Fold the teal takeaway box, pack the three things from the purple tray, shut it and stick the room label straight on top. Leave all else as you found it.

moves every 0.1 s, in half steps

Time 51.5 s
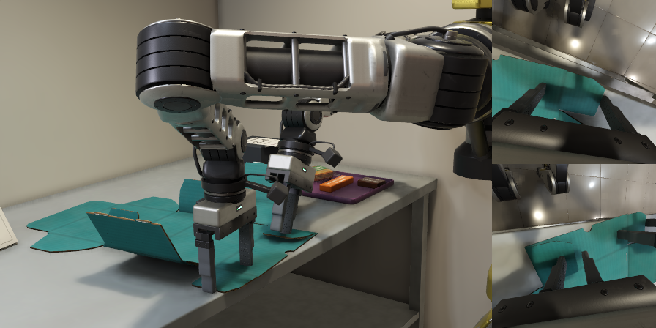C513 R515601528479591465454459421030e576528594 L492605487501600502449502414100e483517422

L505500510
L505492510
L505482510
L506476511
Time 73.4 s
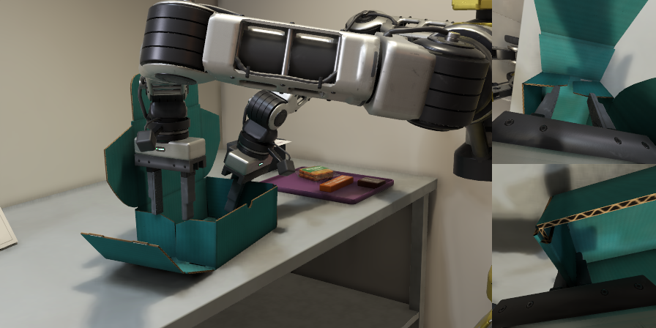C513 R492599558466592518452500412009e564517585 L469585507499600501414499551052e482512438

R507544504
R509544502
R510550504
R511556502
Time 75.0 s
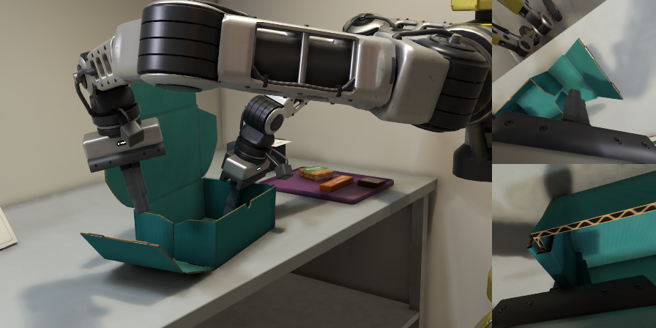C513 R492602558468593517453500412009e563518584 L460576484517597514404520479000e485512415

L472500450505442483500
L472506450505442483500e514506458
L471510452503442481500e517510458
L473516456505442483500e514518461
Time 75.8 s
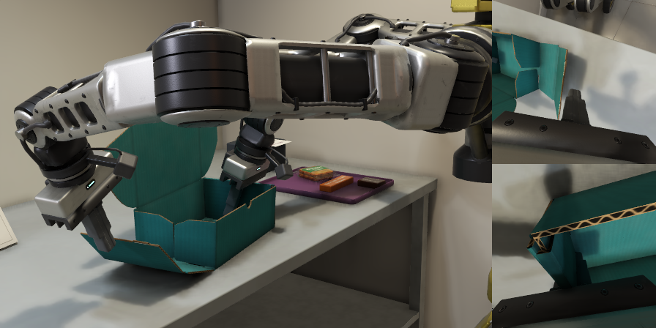C513 R492602558468593517453500411009e563518584 L450586467520591536455542421000e490519400

L514594529
L520556540
L522506542501500501500e491492519
R499510501 L525474550504500498500e496486510
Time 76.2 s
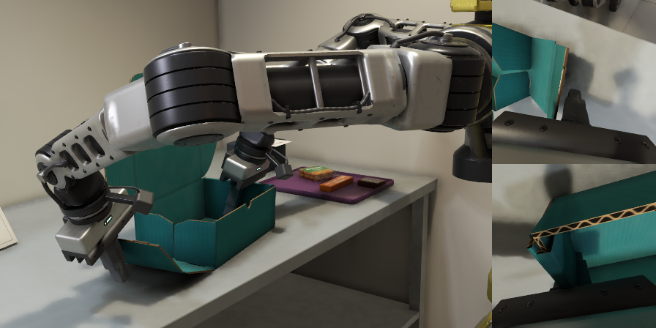C513 R492602558468593517453500411009e563518584 L453598474520591537457542420000e488522404

L528464555507500495513e496490510
L526464548510500495500e496488510
L522462542511500494530e500490503
L517468535511500494500
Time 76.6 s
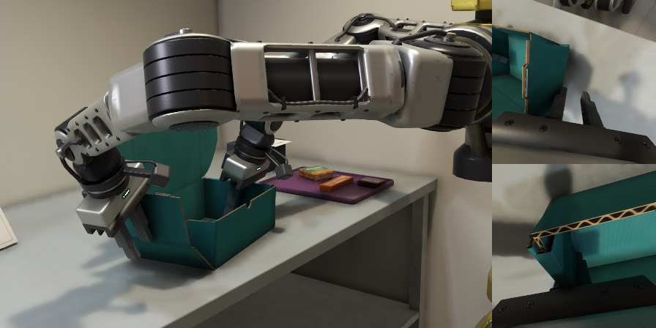C513 R492602558468593517453500411009e563518584 L460589485523587543459549423030e487520406

L516478533510502495520
L517486532
L518492533501500499510
L517494535496500502500
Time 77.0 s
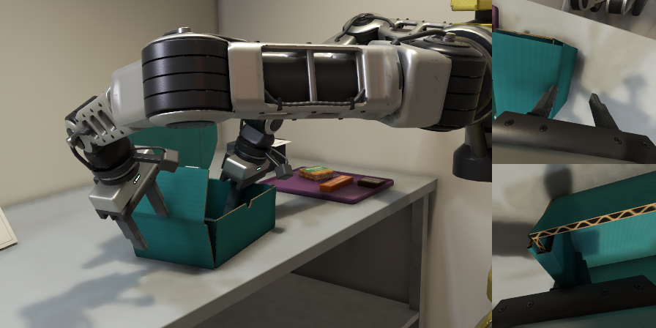C513 R492602558468593517454500411009e563518584 L463586492525585547460553425060e486520408

L519496536493500505500
L520494540489500506500
L520492543486500506500e489470547
L523496549486500512500
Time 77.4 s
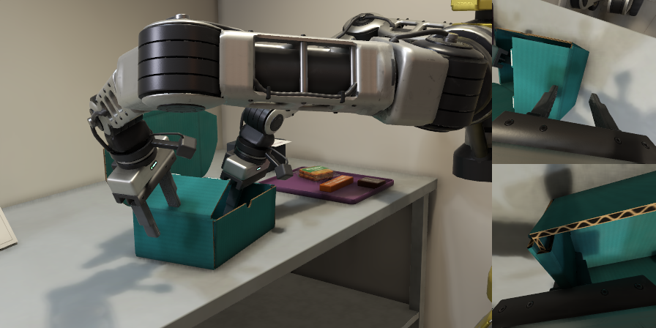C513 R492602558468593517453500412009e563518584 L467584500521589540458545421059e484515416

L519504547485500516500
L511518535481500521500
L501528523477498528496
L495536512477496531500
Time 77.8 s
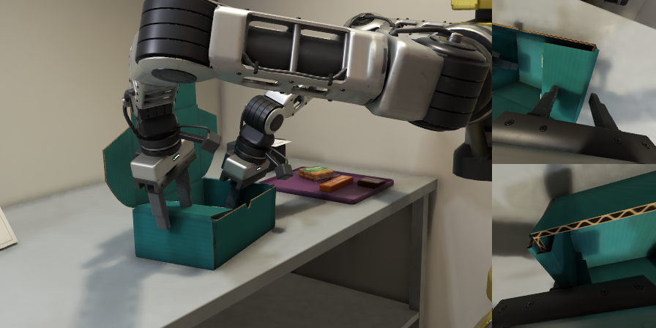C513 R492602558468593517453500412009e563518584 L470586508506596527453527416055e483509428

L490538507479496529497e499492548
L487540505482496532500e498508541
L487542505486496533489e496520537
L485538502496496531500e495526517
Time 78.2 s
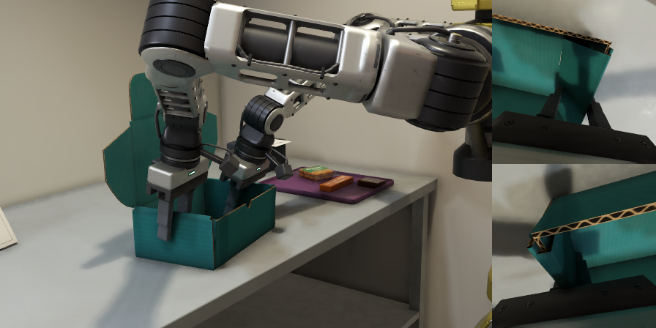C513 R492602558468593517453500412009e563518584 L468594509482597514452503412042e483510437

L483532501505498527486e494530497
L484520496508498518500
L490512499505500510490
L490510496502500504490
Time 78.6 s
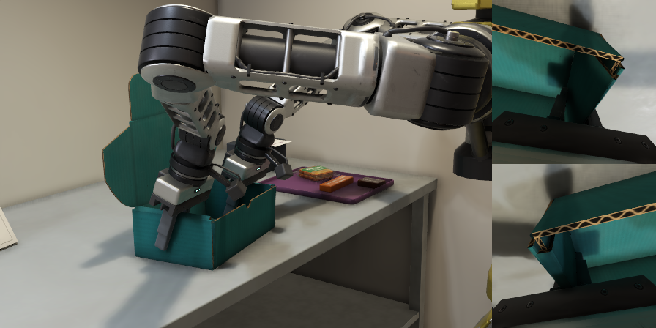C513 R492602558469593517453500412009e563518584 L466598509468593516454499411024e482513436

L493510496501500501490
L491508495500500500490
L493508496500500500492
L493512496
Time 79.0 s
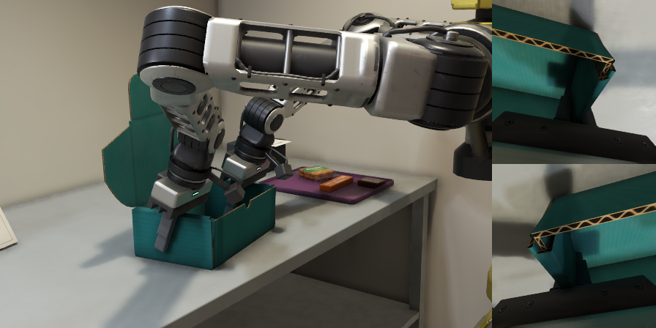C513 R492602558469593517453501412009e563518584 L465599508467593517453499412012e482514435

L496518499
L497526497499500499497
L498534496
L501540496
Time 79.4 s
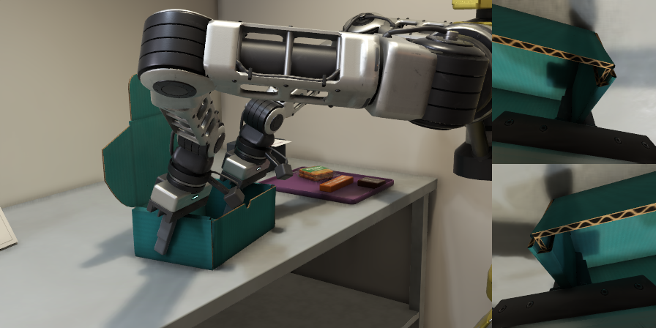C513 R492602558469593517453500412009e563518584 L464600507466592518453500412009e482515435

L503546494
L504552493
L504556490
L502554491
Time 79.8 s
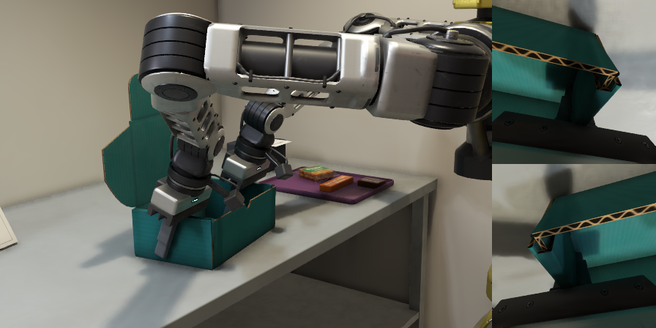C513 R492602558469593517453500412009e563518584 L464601507467593517453500412009e482516435

hold
hold
hold
hold
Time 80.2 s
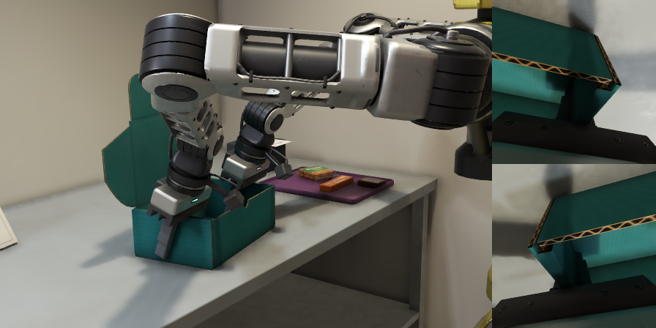C513 R492602558468593517453500412009e563518584 L465602507467593517453500412009e482516435

hold
R489500500 L493522499
R483492504502498504517 L486496503501500501517
R483484504 L485486505
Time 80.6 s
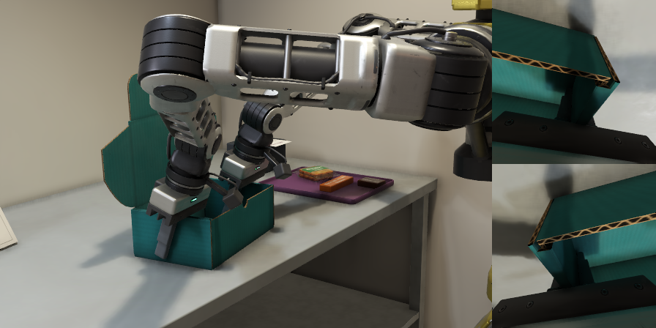C513 R491601559468593517453500412026e563518584 L464602507469594516454500411011e482516435

R493478502499498501500 L490474505503500503500
R504454498494500489500 L504454498495500493500
R513434495488500478500 L511432494489500479500
R517422491485500472500 L515422492485500472500
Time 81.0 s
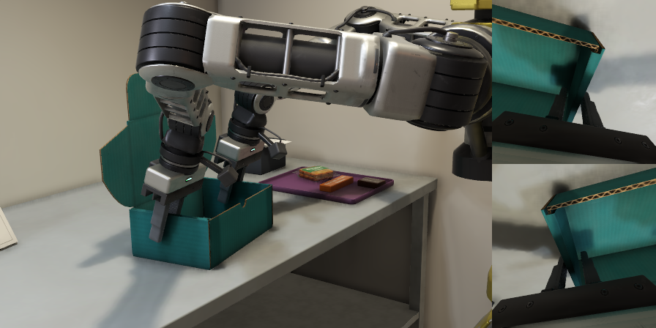C513 R491591558475596513454500411026e564514584 L464592507475596513454500411026e482512433

R522422496486500474532 L517424491485502472518
R546432523489500482500e533466520 L511442485491516483500
R573448553495504490500e568466544 L505462477497528494500
R591474570497504494500e590480556 L505472474499534499500
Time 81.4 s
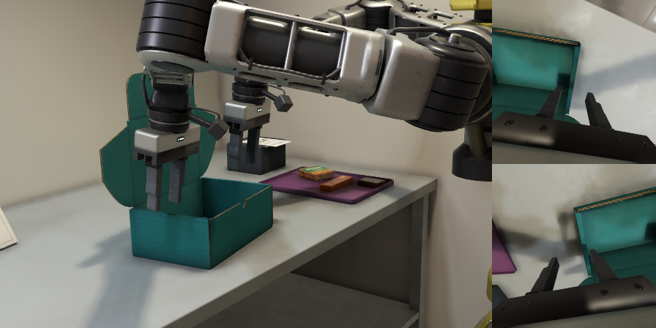C513 R501576563489599506452500412058e572506589 L466579503488599507444500417044e483507430

R597496572498504496500 L503474476497534500500
R598508574498504496500 L500474476497534500500
R598510574498504496500 L499474475499536499500e506490473
R598510574498506496500 L497476473499536499500
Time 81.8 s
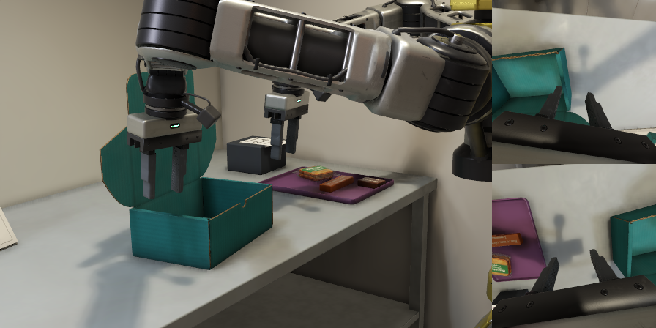C513 R520576577491600504450499413058e594507600 L467573499490599508427499432044e485506423

R598508574497506494500 L498476476499534499500
R598508574497504494500 L495474476497534500500
R598508574498504496500e606520505 L492474476497534500500
R599508572500504494500 L489476476499534499500
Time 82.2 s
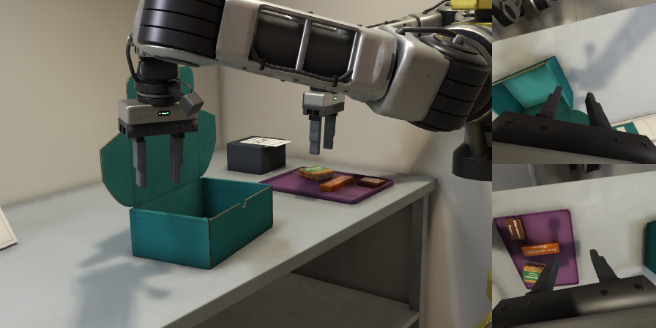C513 R544578595494600502447499415058e618512603 L466567493494599509410498457044e486505418

R597506572500504494500 L486476477499534499500
R598508574497504494500 L485476478497536500500
R595514571497506494500 L484476479497536500500
R576540556498506496500 L482478478497534500500e505494488
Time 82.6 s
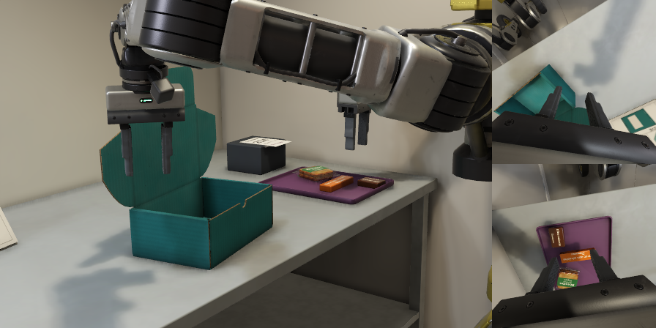C513 R565580611498600500444499417058e638520600 L462561488497600509402498483044e487505414

R551564539500504494500 L481478477499534499500e505492491
R526548519 L481476477499534499500
R507516507 L482476478497534500500
L482476478497536500500
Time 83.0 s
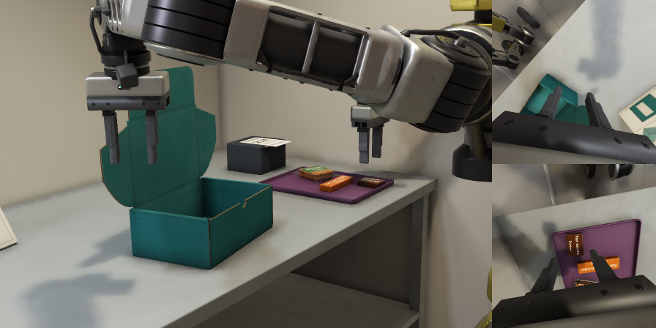C513 R573589616500600500443500418058e642523599 L458556483500600508400499508044e488504412

L482478478499536499500
L481478477499534499500
L482478478497532500500
L490486488499520501500
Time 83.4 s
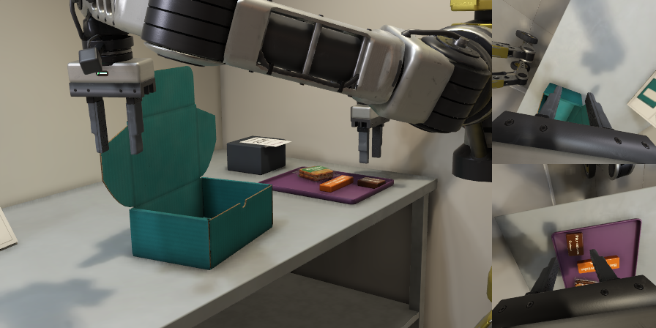C513 R572589616500600500443500418058e642523599 L454551478502600506406500534044e488504412

hold
hold
hold
R500532494500512500500
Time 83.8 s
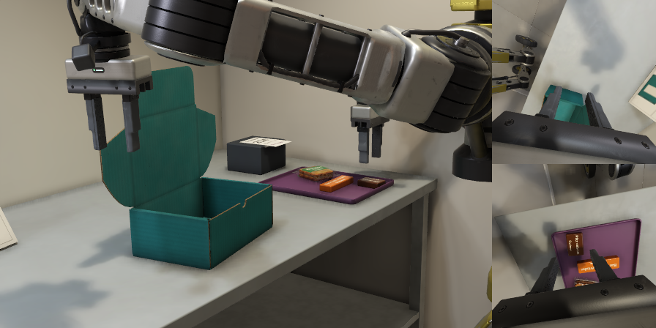C513 R572589616500600500442500419058e642523599 L454550477502600506407499537044e488504411

R498562487500520500500
R498568490500514500500
R500556497499506501500
R500534500
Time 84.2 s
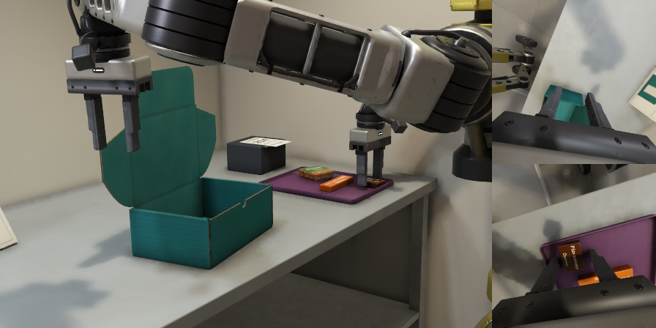C513 R572602614500600500434500424058e639524600 L454550477502600506407499537044e488504411

hold
R500500500
R500500500500500500497
R500500500
hold
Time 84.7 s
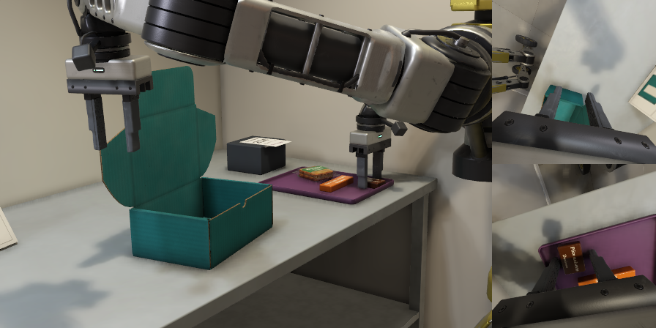C513 R572603614500600499434499425055e639524600 L454550477502600506407499537044e488504412

R500500500500500500497
hold
R500500500500500500497
hold
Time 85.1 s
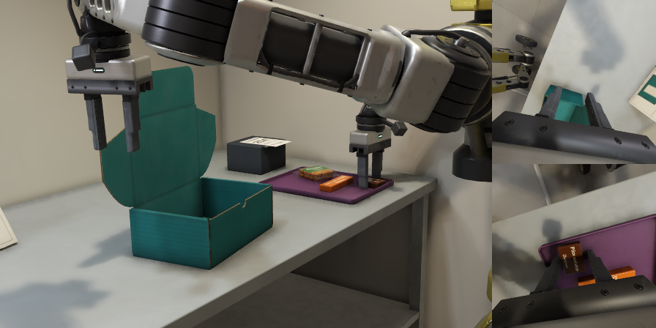C513 R572603614500600499434499425049e639524600 L454550477502600506407499537044e488504412

R500500500500500500497
hold
R500500500500500500497
hold
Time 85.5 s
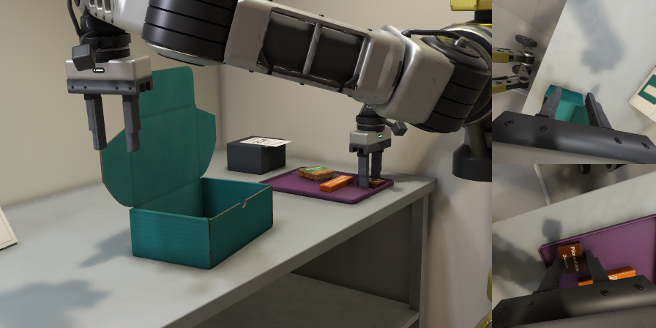C513 R572603614500600499434499425043e639524600 L454550477502600506407499537044e488504412

R500500500500500500497
hold
R500500500500500500497
hold
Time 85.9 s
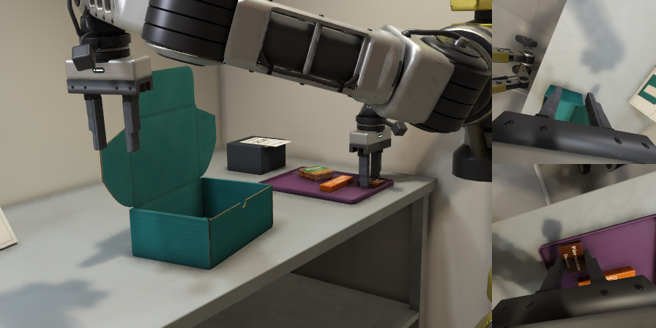C513 R572603614500600499434499425038e639524600 L454550477502600506407499537044e488504412

R500500500500500500497
hold
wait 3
R500476500
R499450499500498500500
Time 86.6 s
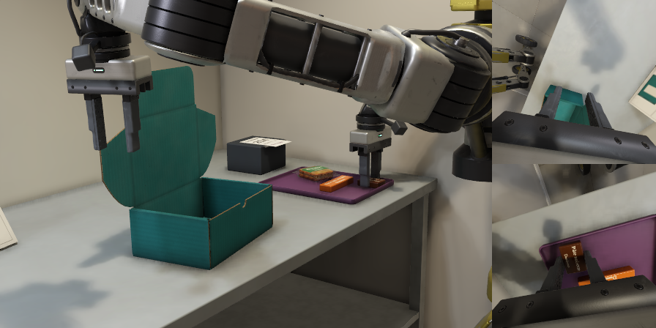C513 R572603614500600499434500425037e639524600 L454550477502600506407499537044e488504412

R491420495500496500500
R477406484500492500500
R449430461500490500500
R420464440501490499500
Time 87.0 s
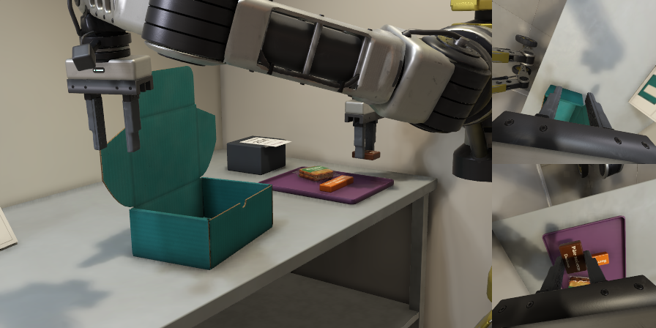C513 R568586612499600500438499422037e638521600 L454550477502600506407499537044e488504412

R405482432501492499500e407464521
R404486431500492500500e400464514
R405486432499492501500e397468506
R404486431497490500500e398474499
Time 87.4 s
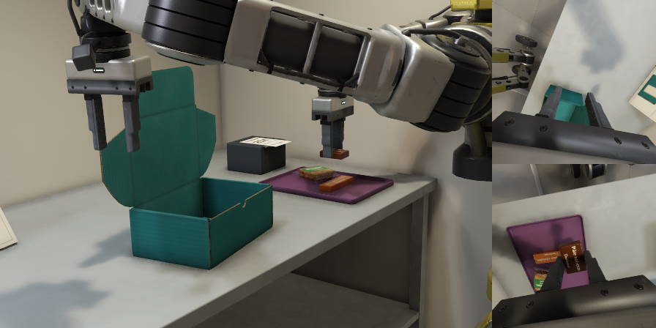C513 R546581595500600500444500417037e616514603 L454550477502600506407499537044e488504411

R405484429499490501500e391478489
R405484429500492500500e394482482
R405484432500492500500e394486473
R406486430499490501500e397488465
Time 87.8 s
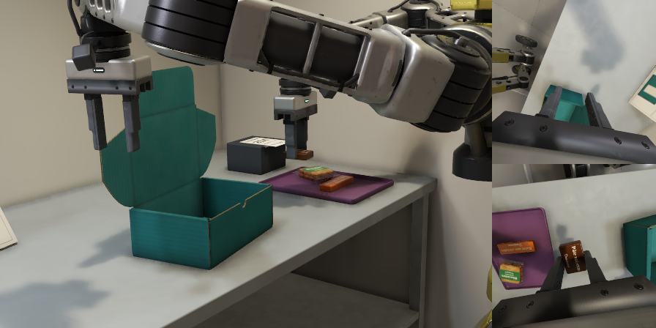C513 R524577580501600500449500414037e592510600 L454550477502600506407499537044e488504412

R409488425499492501500e403490458
R416490417499494501500e409492452
R428496410
R439500401501498501500
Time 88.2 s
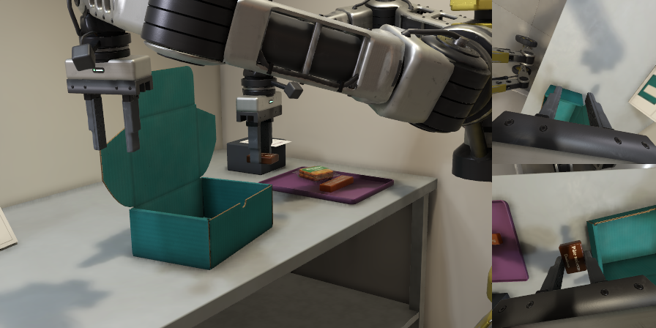C513 R506575562501600499453500412037e572508589 L454550477502600506407499537044e488504412

R443504396
R444504395
R444504395e432506424
R450504403e440506423
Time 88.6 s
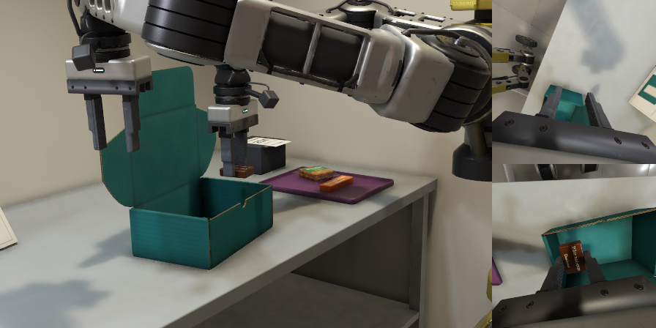C513 R494576539500600500454500411037e555510574 L454550477502600506407499537044e488504412

R471502440e465506452
R491500481e488502484
Re500498500
R500500503499500501500
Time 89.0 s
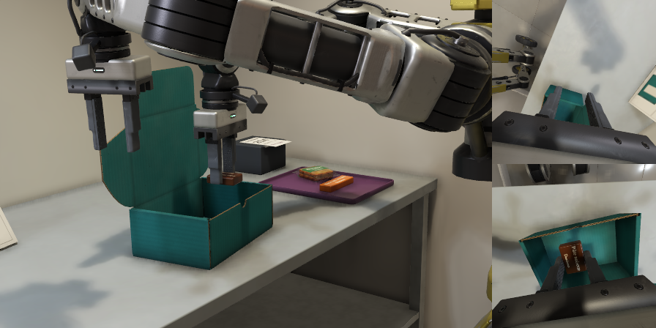C513 R490577531500600500454500411037e551510567 L454550478502600506407499537044e488504412

hold
R500506500
R500540500
R500578500
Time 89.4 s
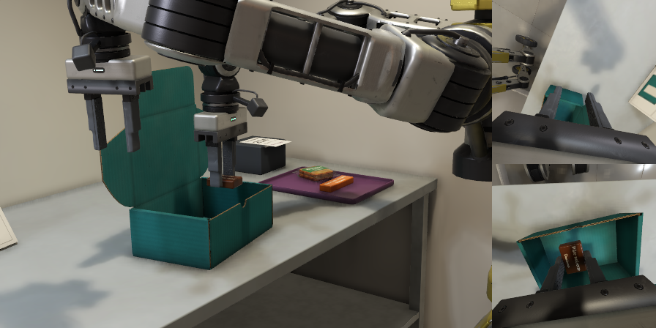C513 R490580531500600500454500411037e551512568 L454550477502600506407499537044e488504412

R500596503e490548496
R501594501e490548493
R501576501e493540493
R500554500e497526494
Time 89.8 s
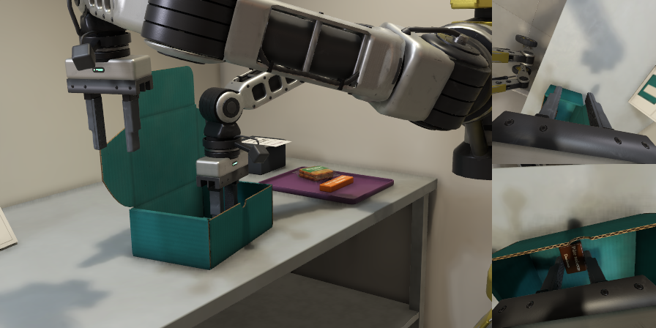C513 R490600531500600500454500411037e549522567 L454550477502600506407499537044e488504411

R500528500
R500508500500500500511 L500498500
hold
hold
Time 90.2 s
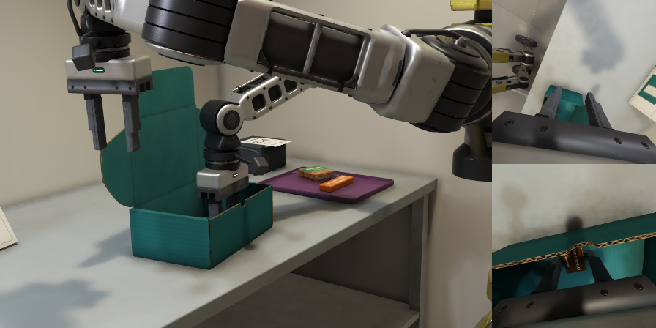C513 R490603531500600500454500411048e548524566 L454550477502600506407499537044e488504411

hold
R500490500
R500446500
R500400503
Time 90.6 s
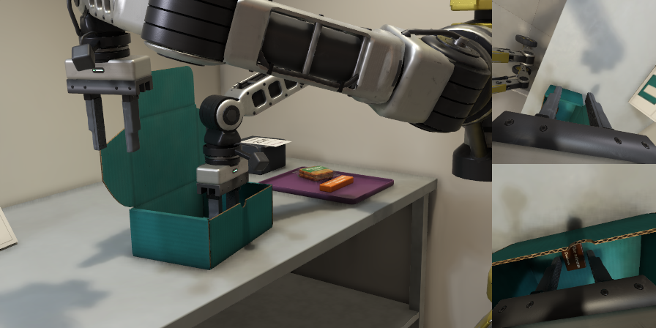C513 R490599531500600500454500411048e549522567 L454550477502600506407499537044e488504411

R506382514
R515392530e528440529
R534430564e545452549
R549470594e561476570
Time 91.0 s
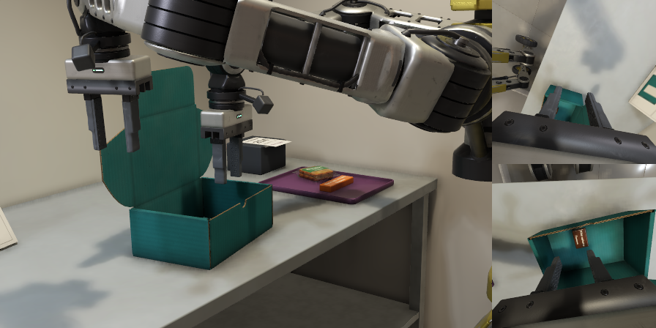C513 R494577539499600500454500411048e556509574 L454550477502600506407499537044e488504411

R557492609e574488576
R560496609500498500504
R562500601501484499500
R565504592501468499500
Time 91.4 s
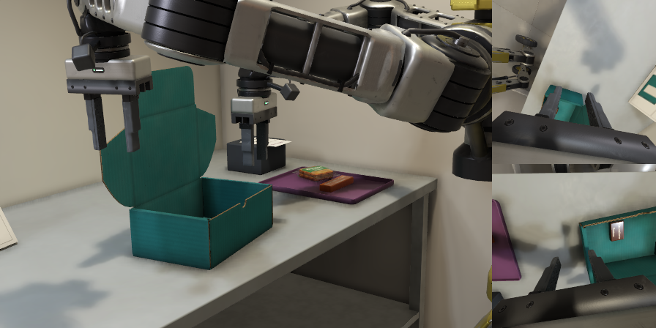C513 R507575562499600500458500409052e573508590 L454550477502600506407499537044e488504411

R567506586501456499500
R569506582500450500500e582504540
R571508579500446500500
R571508579501444499500
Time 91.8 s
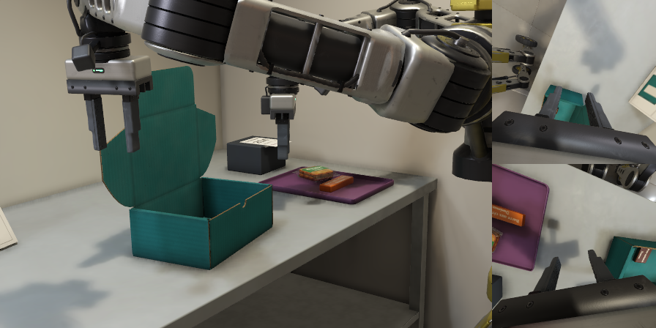C513 R522577580499600500493499400052e591510599 L454550477502600506407499537044e488504411

R570508580501446499500
R570508580501446499500
R570508578500444500500e577512511
R570508578500444500500e574508505
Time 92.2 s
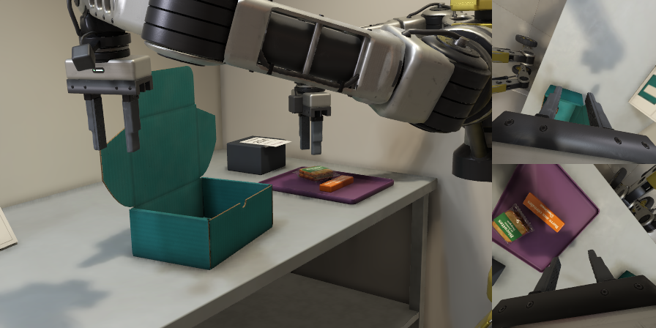C513 R536578596500600500529500404052e609514603 L454550477502600506407499537044e488504411

R570506580501446499500
R566512576501446499500
R548540555500444500500
R527562530500448500500
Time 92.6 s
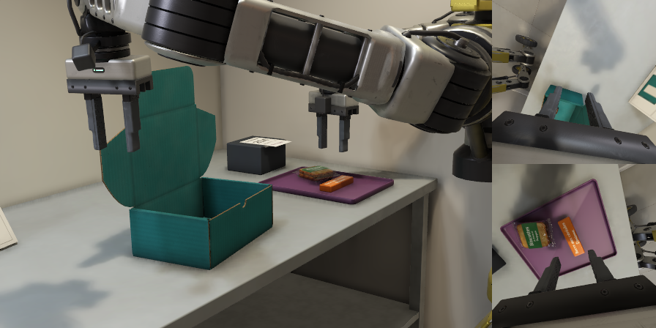C513 R551583613500600499569500428052e622518604 L454550477502600506407499537044e488504412

R512546511501468499500
hold
R500500500
hold
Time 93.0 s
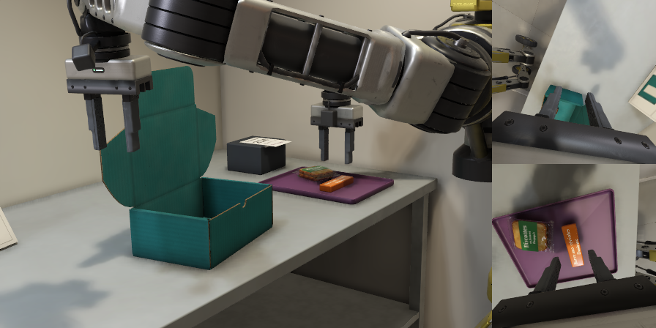C513 R553589614501600500579500438052e622520604 L454550477502600506407499537044e488504412

R499506499
R493530490
R486558482
R488566486
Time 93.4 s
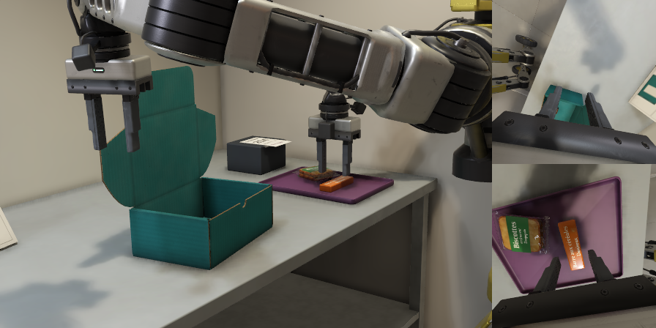C513 R551597612501600500579499438052e620522604 L454550477502600506407499537044e488504412

R497558494e485512502
R501534499e492504500
hold
hold
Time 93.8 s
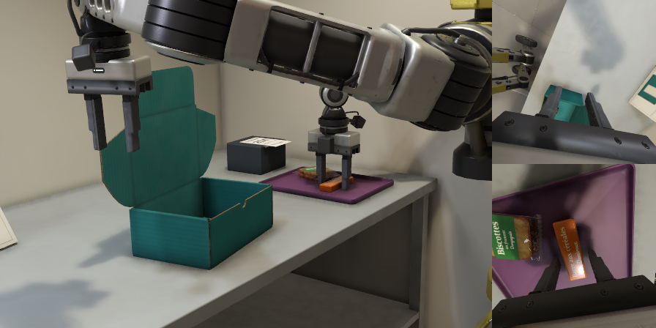C513 R551603612501600500579500438052e617523604 L454550477502600506407499537044e488504411

hold
R500500500500500500497
hold
R500500500500500500497
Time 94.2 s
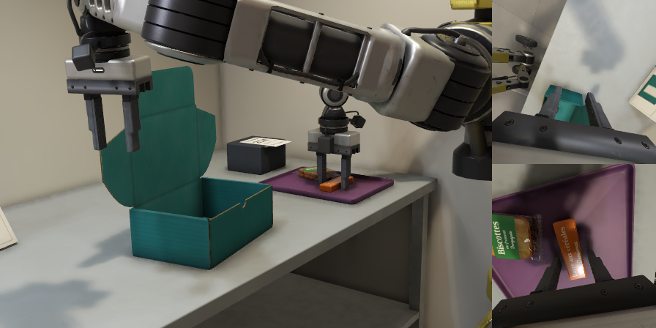C513 R551603612501600500579500438046e618523604 L454550477502600506407499537044e488504411

hold
R500500500500500500497
hold
R500500500500500500497
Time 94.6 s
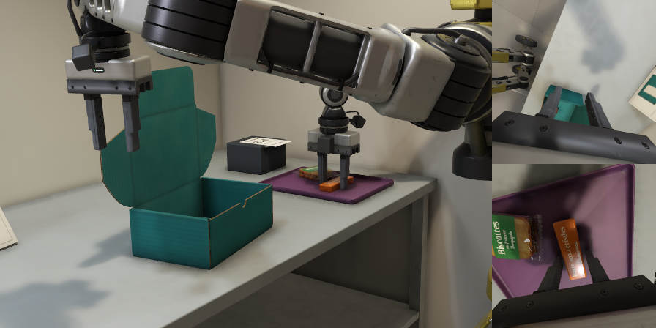C513 R551603612501600500579500438043e618523604 L454550477502600506407499537044e488504411

hold
R500500500500500500497
hold
R500500500500500500497
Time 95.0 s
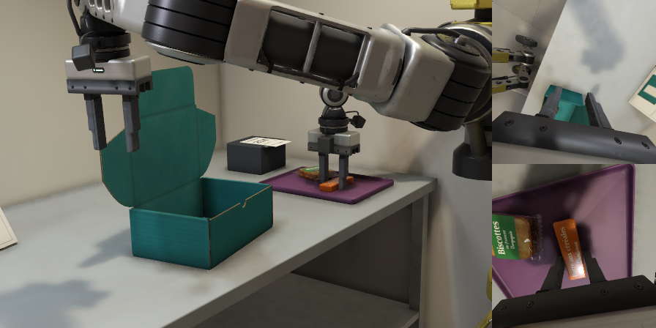C513 R551603612500600500579500438034e618523604 L454550477502600506407499537044e488504411

hold
R500500500500500500497
hold
R500500500500500500497
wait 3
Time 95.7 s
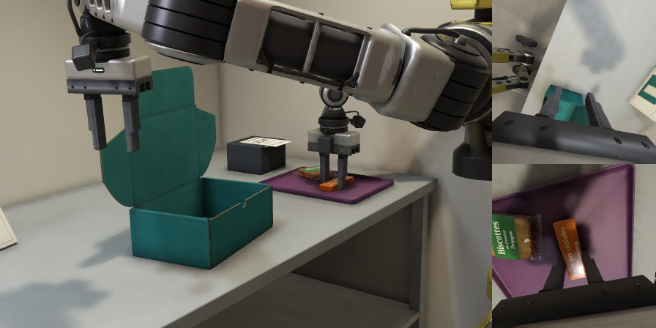C513 R551603612501600500579500438031e618523604 L454550477502600506407499537044e488504411

R500476500
R500450500500502500500
R497426497500522500500
R491418492500544500500
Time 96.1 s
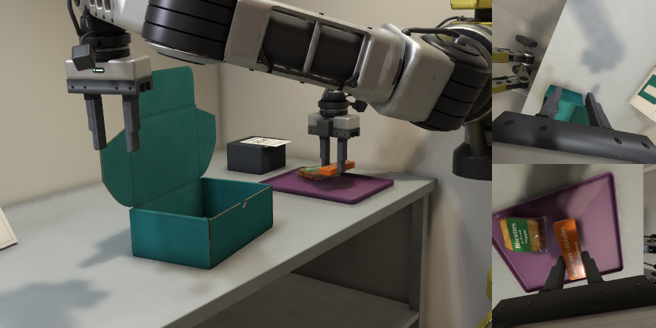C513 R550591611500600500571500430031e620521604 L454550477502600506407499537044e488504411

R469434474500554500500
R447458454500554500500e452472499
R429474441500554500500
R425480437500556500500
